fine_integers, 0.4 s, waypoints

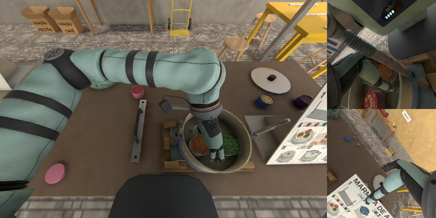R 400 -411 337, -1 0 -100, 99 17 -1, 81, tips 13 -10 103, 18 89 104, 3 90 105. L 291 -108 113, 0 0 -100, 87 50 0, 75, tips 12 5 104, 18 -83 105, 3 -83 105. Base. Head 0 43. Camera 221 -2 434, 50 0 -86, 0 -100 0
39981,-41096,33705,-20247,-23946,66,8060,1270,-1047,10327,1779,8913,10422,341,8973,10524,29145,-10772,11283,15710,27191,-19,7497,1228,459,10430,1808,-8297,10536,327,-8299,10510,0,0,0,4,7500

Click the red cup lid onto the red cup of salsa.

39966,-41106,33716,-20133,-24049,-12,8060,1258,-1031,10331,1784,8896,10429,337,8961,10529,31145,-9771,17283,13983,28117,-2,7501,1237,389,10431,1800,-8296,10522,334,-8286,10507,71,70,1,8,7500
